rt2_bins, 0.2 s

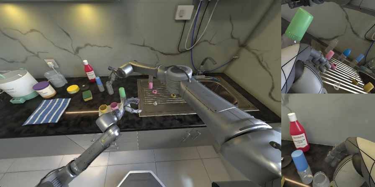R 767 232 1002, -4 63 -77, 100 7 0, 64, tips 12 11 134, 26 91 135, 7 91 135, -11 44 71. L 531 2 965, 19 -93 -31, -98 -20 1, 67, tips 12 -9 134, 25 -92 136, 7 -92 135, -12 -93 132. Camera 137 -2 1467, 71 -2 -70, -3 -100 0

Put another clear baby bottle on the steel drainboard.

0 128 128 128 128 128 128 98 128 128 128 128 128 128 128 128 128 128 128 128 138 118 123 125 126 128 90 128 128 128 128 128 128 128 128 128 128 128 128
